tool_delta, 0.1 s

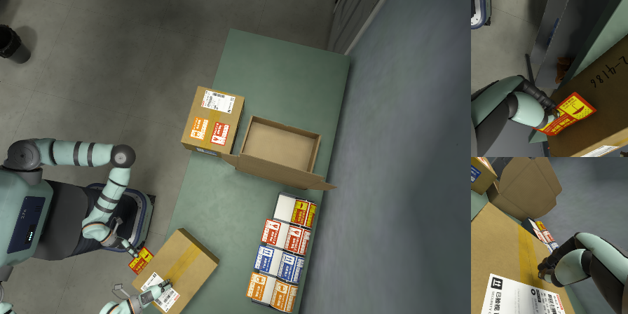R -254 1113 -240, 41 89 18, 82 -45 36, 0, tips 11 33 104, 18 40 105, 3 41 105. L -400 1187 -156, 77 -2 -64, 8 -99 13, 0, tips 13 -37 103, 18 -44 106, 2 -47 107. Base. Camera 1270, -1 98 20, 100 1 0

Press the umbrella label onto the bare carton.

R500498504t501503499i500499500m500500500 L502485509502500498500t503487495i499508497m500503499 B500500500
